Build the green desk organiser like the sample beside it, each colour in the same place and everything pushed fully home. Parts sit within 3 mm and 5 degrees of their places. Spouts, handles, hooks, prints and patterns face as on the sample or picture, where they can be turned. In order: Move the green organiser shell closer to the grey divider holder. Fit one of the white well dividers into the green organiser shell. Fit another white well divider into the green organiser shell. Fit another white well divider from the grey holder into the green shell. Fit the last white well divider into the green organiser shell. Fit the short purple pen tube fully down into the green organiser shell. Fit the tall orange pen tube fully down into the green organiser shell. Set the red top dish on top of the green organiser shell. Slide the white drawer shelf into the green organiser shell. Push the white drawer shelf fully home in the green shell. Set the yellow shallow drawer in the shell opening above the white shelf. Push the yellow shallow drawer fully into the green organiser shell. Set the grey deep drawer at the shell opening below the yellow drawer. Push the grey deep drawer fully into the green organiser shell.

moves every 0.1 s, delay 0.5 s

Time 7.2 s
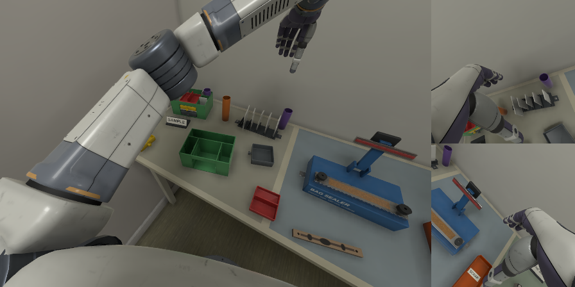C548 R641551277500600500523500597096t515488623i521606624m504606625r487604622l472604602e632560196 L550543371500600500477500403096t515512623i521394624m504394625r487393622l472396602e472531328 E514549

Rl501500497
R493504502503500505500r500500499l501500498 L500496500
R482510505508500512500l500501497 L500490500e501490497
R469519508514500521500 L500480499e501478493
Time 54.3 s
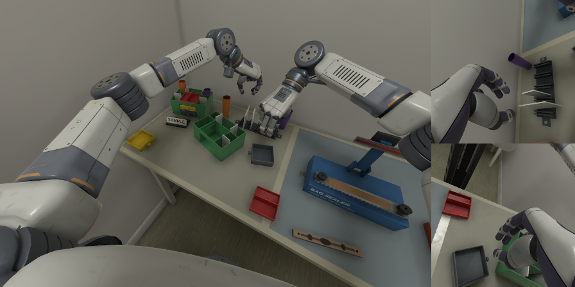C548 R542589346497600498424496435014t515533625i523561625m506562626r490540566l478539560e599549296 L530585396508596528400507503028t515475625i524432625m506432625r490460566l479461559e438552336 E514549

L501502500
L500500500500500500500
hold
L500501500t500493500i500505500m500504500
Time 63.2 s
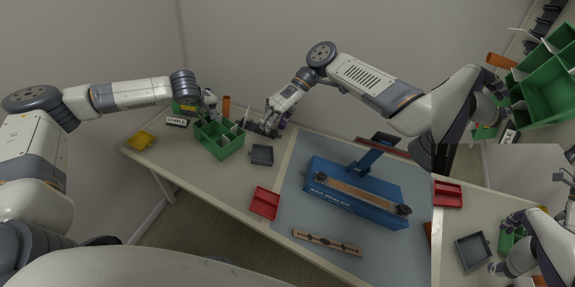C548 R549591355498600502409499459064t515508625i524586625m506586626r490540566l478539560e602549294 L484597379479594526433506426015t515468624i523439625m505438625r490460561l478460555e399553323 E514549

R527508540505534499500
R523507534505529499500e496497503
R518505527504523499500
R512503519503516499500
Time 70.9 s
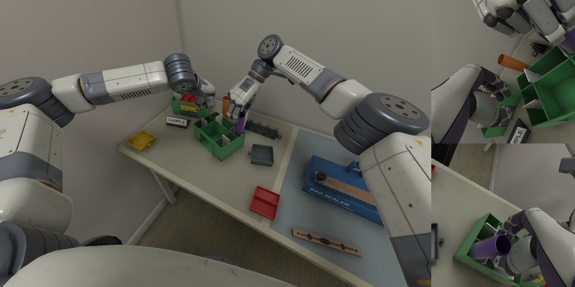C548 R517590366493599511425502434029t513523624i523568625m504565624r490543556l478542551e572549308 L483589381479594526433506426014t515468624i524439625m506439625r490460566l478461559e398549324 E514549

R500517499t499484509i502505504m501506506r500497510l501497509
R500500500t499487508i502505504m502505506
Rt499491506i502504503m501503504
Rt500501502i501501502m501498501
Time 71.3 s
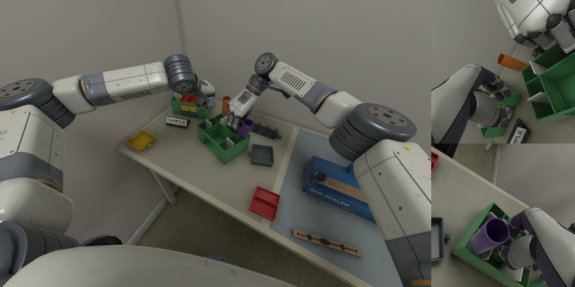C548 R518604365493599510425502434000t516549616i522556622m505552619r490543556l478542551e572555307 L483590381479594526433506426014t515468624i524439625m506439625r490460566l478461559e398550323 E514549

R500501500t500505501i501503501m500496500
Rt500505500m500497500
Rt501511496i499495499m499495498r500500499l500500499
R501495501t501507496i499496499m500497498
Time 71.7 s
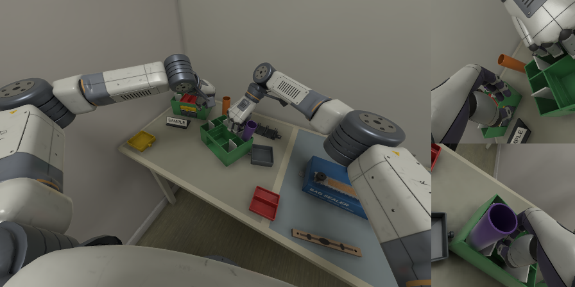C548 R518609366493599510425502434000t515540622i522555624m506554624r490540563l479539557e571559308 L483590381479594526433506426014t515468624i524439625m506439625r490460566l478461559e398550324 E514549

R502488502t500498499i500500499m500503499
R502475501t499490501i501506500m500509500r500500501l500500501
R501463499501500501500t499489501i501507501m500510501l500500501
R501456497m500507501e508477498 Le500500499
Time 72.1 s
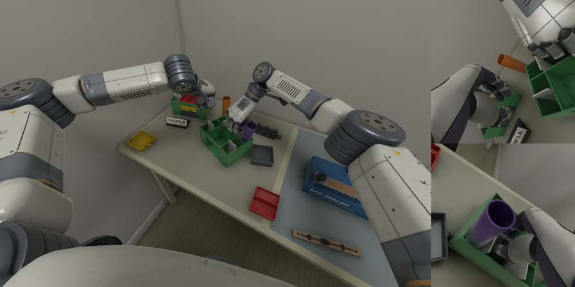C548 R518609366493599510425502434000t515541625i523557625m506552626r490540566l479539560e571558308 L483590381479594526433506426014t515468624i524439625m506439625r490460566l478461559e398550323 E514549

R503454494501500501500e511476496
R507463489501500502500e520483493
R514476483502500502500
R521489479502500502500
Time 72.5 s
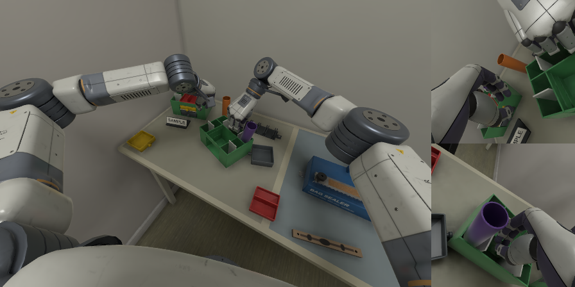C548 R518604366494599510425502434000t515541623i523556624m506554624r490540565l479539559e571556307 L483590381479594526433506426014t515468624i524439625m506439625r490460566l478461559e398550323 E514549

R525498476502500502500
R520506481501500502500
R510510489
R503509496
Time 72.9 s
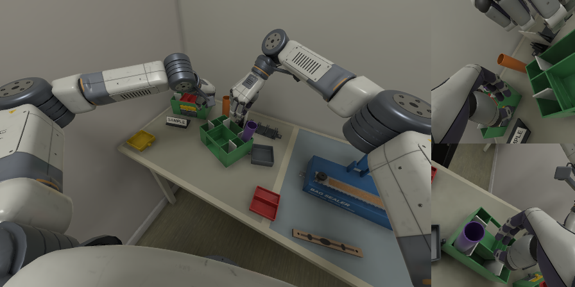C548 R520585363492599512425502434014t515532624i524561625m506561625r490540566l478539560e577547306 L483589381479594526433506426014t515468624i524439625m506439625r490460566l478461559e398550323 E514549

R500504500
hold
hold
R500504500
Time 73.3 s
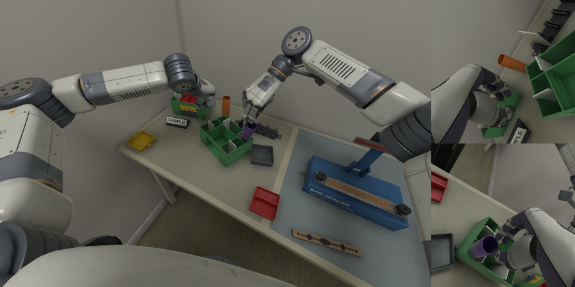C548 R528583355489598516424502435014t515532624i524561625m506561625r490540566l478539560e592548300 L483590381479594526433506426014t515468624i524439625m506439625r490460566l478461559e398550323 E514549

R499508501
R498511502499500500500
R497510503498500499500e494501504
R497511505496500496500e487499507
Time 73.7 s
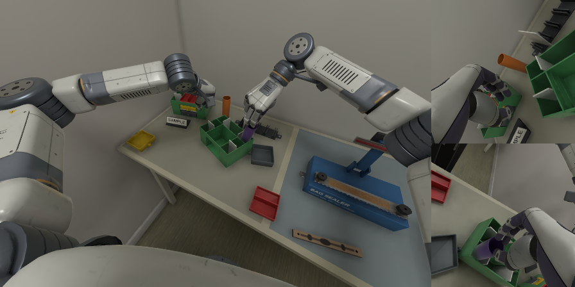C548 R529586354489598515425502434014t515532624i524561625m506561625r490540566l478539560e594550299 L483590381479594526433506426014t515468624i524439625m506439625r490460566l478461559e398550323 E514549

R496515508494500495500e481501510
R495518510493500494500m500501500e476503512
R494521511492500494500e474504512
R494521510493500494500t500499501
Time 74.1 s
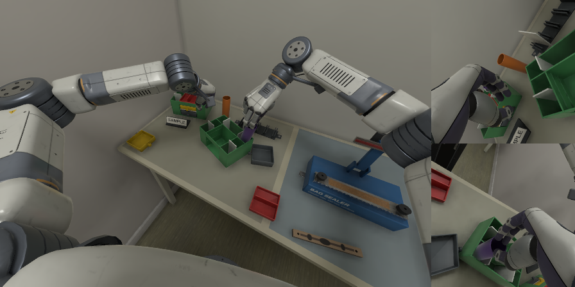C548 R529588354488598515425501434014t515532624i524561625m506561625r490540566l478539560e593551300 L483590381479594526433506426014t515468624i524439625m506439625r490460566l478461559e398550323 E514549

R495519508495500496500t500499501i500501500m500502501
R497515505497500497500
R499512503
Rt499498501
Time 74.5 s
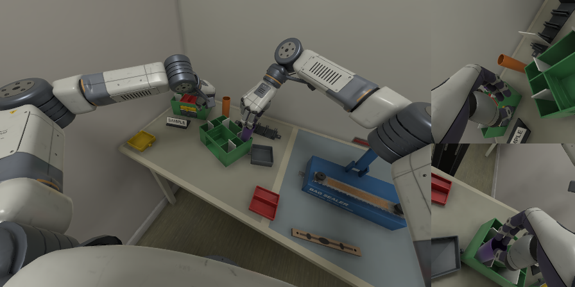C548 R527590356494599508425500434013t515533624i524561625m506560625r490540566l478539560e586550304 L483590381479594526433506426014t515468624i524439625m506439625r490460566l478461559e398550324 E514549

Ri499500501m500503502
hold
R499515502t499497501
R499520503t499497501
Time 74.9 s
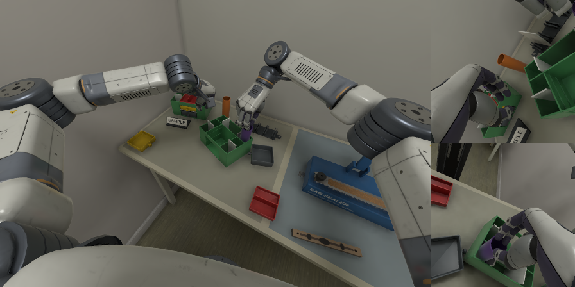C548 R526593358500600501425500434013t516533624i524562625m506560625r490540566l478539560e578551306 L483590381479594526433506426014t515468624i524439625m506439625r490460566l478461559e398550324 E514549

R499525504
R499527504t499497501i500501500m501503501
R499527504m501504501
R500526504t499497500
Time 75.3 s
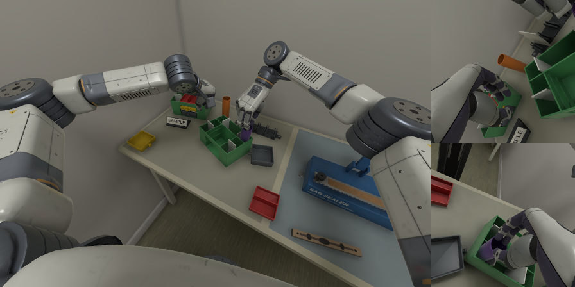C548 R526593358500600501425501434013t515534624i524561626m506561625r490540566l478539560e578550307 L483590381479594526433506426014t515468624i524439625m506439625r490460566l478461559e398550324 E514549

R500525503
R500523503i501502501
R500519503i501503501
hold
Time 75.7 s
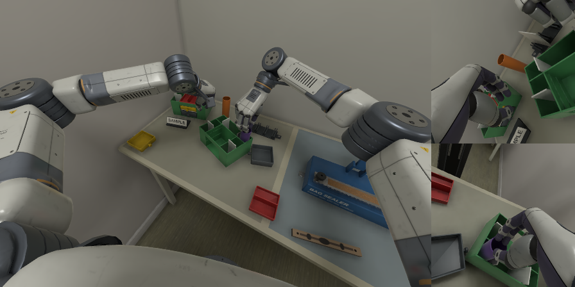C548 R525598359500600500425500434013t515533625i523560625m506561625r490540566l478539560e577553307 L483590381479594526433506426014t515468624i524439625m506439625r490460566l478461559e398550324 E514549

Ri501505502m499505502
Ri501506502
R501514503t500493500i501513502m499512502
R501508502t500492500i501514502m499513502
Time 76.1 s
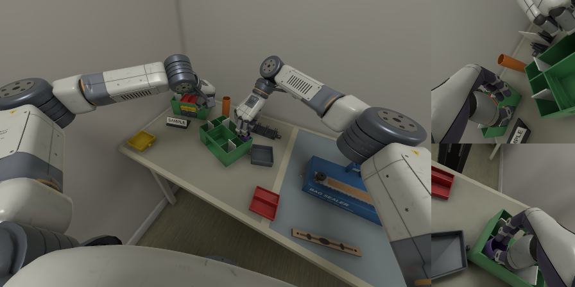C548 R525603359500600500425500434013t515532624i523559625m507561625r490540566l478539560e576556307 L483590381479594526433506426014t515468624i524439625m506439625r490460566l478461559e398550324 E514549

R501500502t500491500i501515502m500514502e501496501
R500493500t500495500i501514502m500511502e503493499
R499488499t500501500i501510501m500508502e502491500
R499489498i500499500m500500501
R500496499t500503500i500493499m500494499
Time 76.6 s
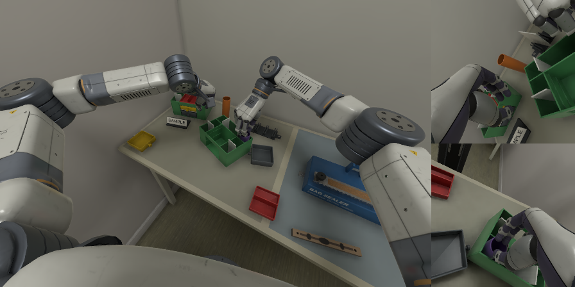C548 R525603360500600500425500434016t515531624i523560624m506562624r490540566l478539560e576556307 L483590381479594526433506426014t515468624i524439625m506439625r490460566l478461559e398550324 E514549

Ri499492499m500492498
hold
hold
Ri500499500
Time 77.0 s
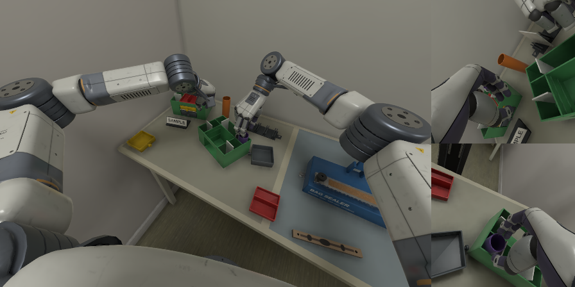C548 R525599359500600500425500434037t515524624i524576626m506575627r490540566l478539560e577553306 L483590381479594526433506426014t515468624i524439625m506439625r490460566l478461559e398549323 E514549

R499500500
hold
hold
hold
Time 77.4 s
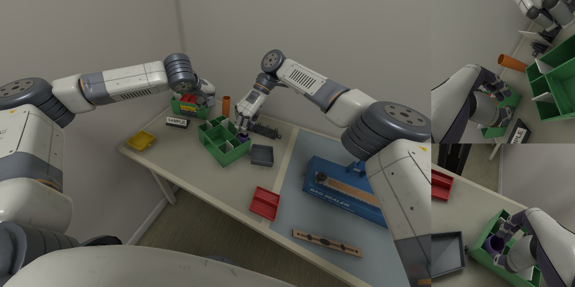C548 R525599359500600500425500434027t515526624i524568625m506568625r490540566l478539560e577553306 L483590381479594526433506426014t515468624i524439625m506439625r490460566l478461559e398550323 E514549

L505500506499497499500t500512500i500487500m500488500
L511501513497494497500t500524500i500475500m500476500
L519502524495490494500t500523500m500477500
L526503533494486492500
L533503542492482490500
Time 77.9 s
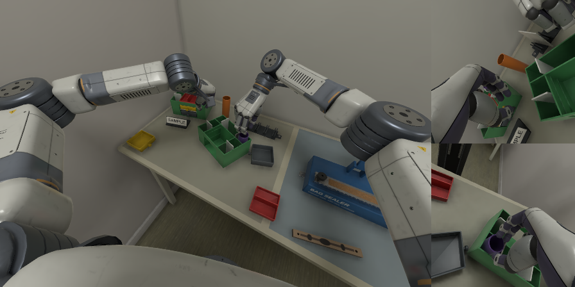C548 R525599359500600500425500434026t515526624i524567625m506568625r490540566l478539560e577553306 L483590381479594526433506426014t515468624i524439625m506439625r490460566l478461559e398550323 E514549

L538504548491480488500e556503519
L536503545492481489500e556500515
L530502537494483491500
L521501526496488493500
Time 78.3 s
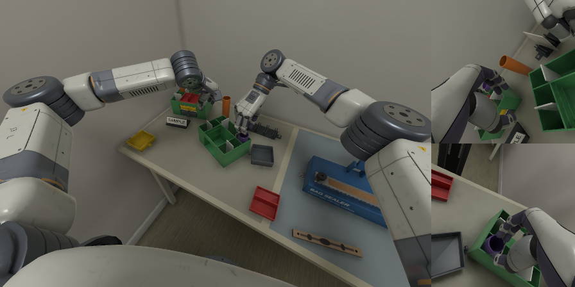C548 R525599359500600500425500434026t515526624i524567625m506568625r490540566l478539560e577553306 L487590386482596521440506420053t515486624i524418626m506419626r490460566l478461559e404550326 E514549

L513501517498492495500
L505501509
hold
hold
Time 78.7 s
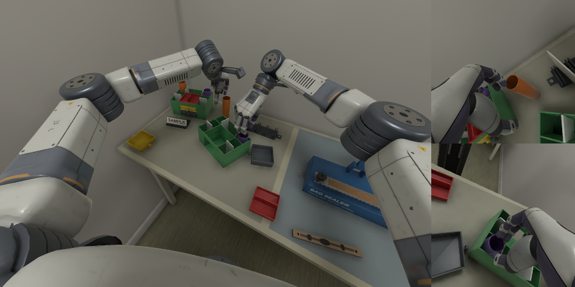C548 R525599359500600500425500434026t515526624i524567625m506568625r490540566l478539560e576553306 L502592404493600505464502407063t515492624i524414625m506414625r490460566l478461559e426552334 E514549

hold
hold
hold
L499500500
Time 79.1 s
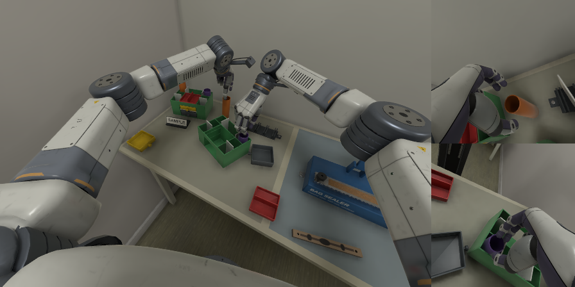C548 R525599359500600500425500434026t515526624i524567625m506568625r490540566l478539560e577553306 L508592412500600500476500403063t515492624i524414625m506414625r490460566l478461559e438552336 E514549

hold
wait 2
L500505500t500493500i500506500m500505500
L500510500
L500516500m500505500
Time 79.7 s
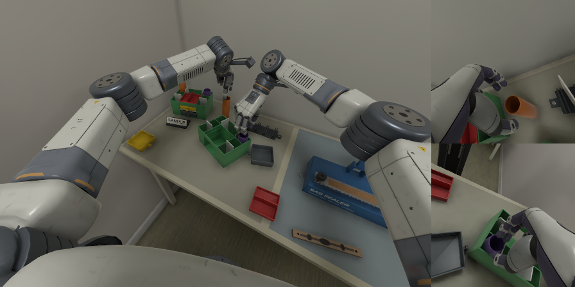C548 R525599359500600500425500434026t515526624i524567625m506568625r490540566l478539560e577553306 L508592412500600500476500403063t515492624i524414625m506414625r490460566l478461559e437552336 E514549

L500518501t500496500i500505500m500505500
L500516500t500496500i500505500m500505500
L500512500t500496500i500505500m500505500
L500507500t500496500i500505500m500505500
Lt500497500i500505500m500505500
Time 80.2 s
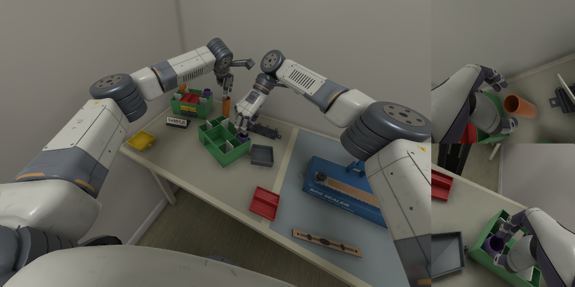C548 R525599359500600500425500434026t515526624i524567625m506568625r490540566l478539560e577553306 L508594412500600500476500403055t515488624i524418625m506417625r490460566l478461559e437553336 E514549

L500500500t500496500i500505500m500505500
Li500505500m500505500
Lt500496500i500505500m500505500
Lt500501500i499500500m500505500
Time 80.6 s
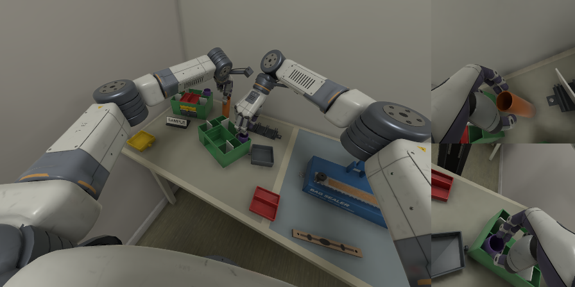C548 R525599359500600500425500434026t515526624i524567625m506568625r490540566l478539560e577553306 L508601412500600500476500403045t515483624i524424625m506423625r490460566l478461559e437557335 E514549

Lt501496499i499502499m500502499
Lt501486498i499505499m500505498r500500498l501499498
Lt502477495i499510498m500508497r500500497
Lt502476494i499511497m500510496l501499497
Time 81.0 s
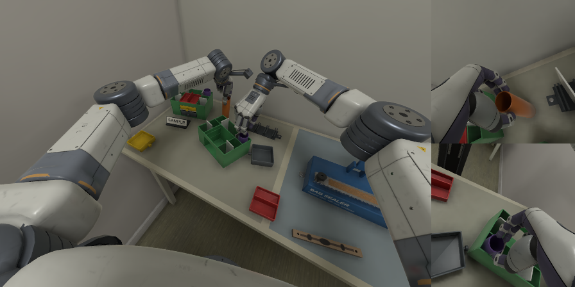C548 R525599359500600500425500434026t515526624i524567625m506568625r490540566l478539560e577553306 L508602412500600500476500403036t515480624i524430625m506429626r490460566l478461559e437557335 E514549

Lt501477494i499513497m500512496r500500497
Lr500500497l500500498
L500498500l500500498
L500491500r500500497l500500498
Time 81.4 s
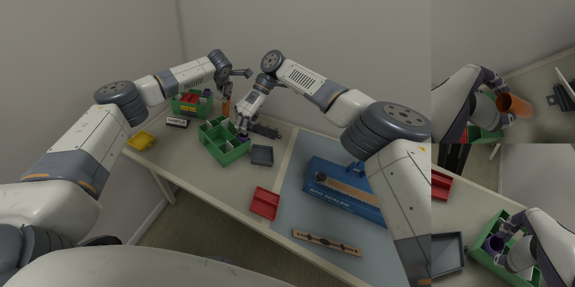C548 R525599359500600500425500434026t515526624i524567625m506568625r490540566l478539560e577553306 L508602412500600500476500403034t515479624i523431625m506431625r490460565l478461559e437557335 E514549

L500482499
L499467496500501500500t503477494r500499497l500499498e497481501
L498455491500502500500
L495450480500504500500
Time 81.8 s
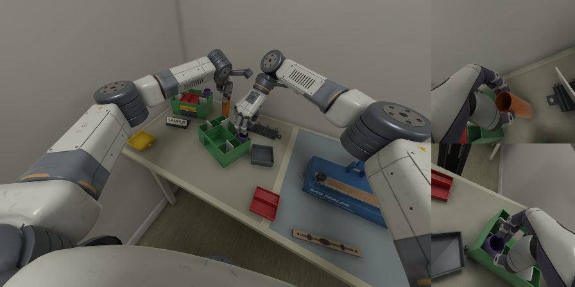C548 R525599359500600500425500434026t515526624i524567625m506568625r490540566l478539560e577553306 L508602412500600500476500403031t515478624i524432625m506431625r490460562l479460556e437557335 E514549

L493453467499507499500r499499498l500499498
L490463458499509499500
L489475454499509499500
L490490460499508499500r500498499e468496492
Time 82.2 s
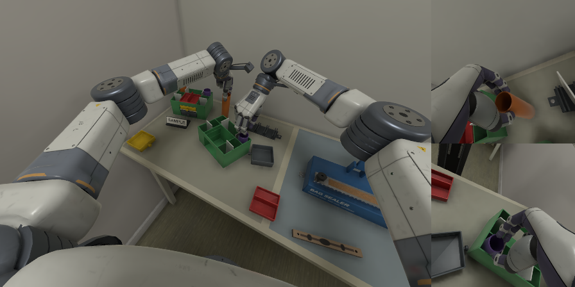C548 R525599359500600500425500434026t515526624i524567625m506568625r490540566l478539560e577553306 L508594411500600500476500403031t514478624i524432625m507431625r491460559l479460554e437553335 E514549

L493501470499506500500
L496510483499504500500
L499514494
L500511499
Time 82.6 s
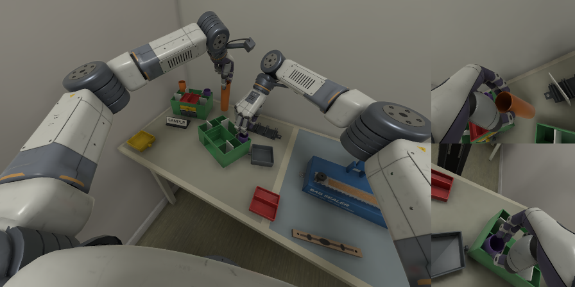C548 R525599359500600500425500434026t515526624i524567625m506568625r490540566l478539560e577553306 L505575399501600500467501406031t515478624i524432625m507431625r490459556l478458551e427546334 E514549

hold
hold
hold
L501505501
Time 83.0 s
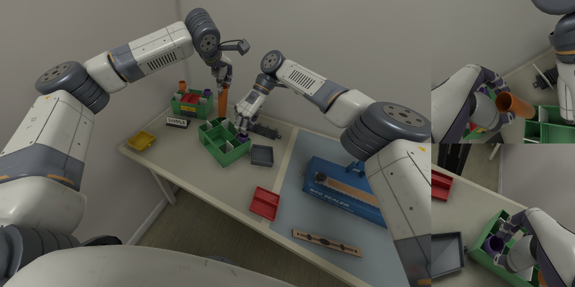C548 R525599359500600500425500434026t515526624i524567625m506568625r490540566l478539560e577553306 L502574386502600500459501409031t515478624i524432625m507431625r490457556l478458551e417546332 E514549

L501510501499500500500
L500512501
L500510500t504476494
L500509500
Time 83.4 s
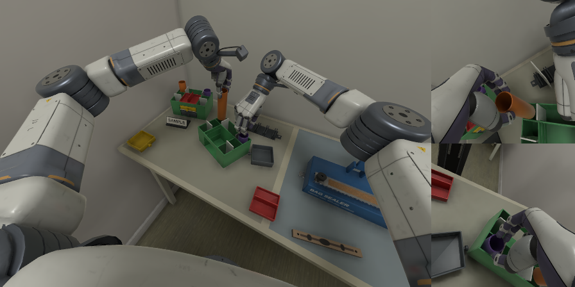C548 R525599359500600500425500434026t515526624i524567625m506568625r490540566l478539560e577553306 L502577386502600500459500409031t515478624i524432625m507431625r490457556l478458551e416547331 E514549

L500510499
L499510500
L499510501499500500500
hold
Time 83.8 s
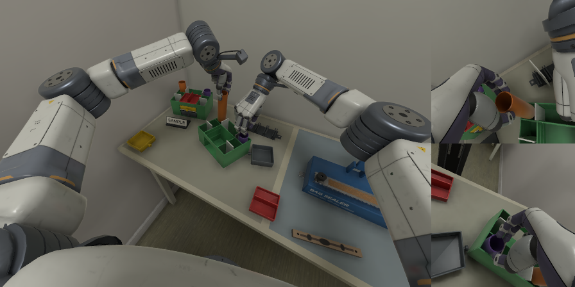C548 R525599359500600500425500434026t515526624i524567625m506568625r490540566l478539560e577553306 L503580386502600499459500409031t515478624i524432625m507431625r490457556l478458551e416549331 E514549

hold
L499512501t502473492i497514496m499512496
L499515501t502471491m499513496
L499517501i498515496
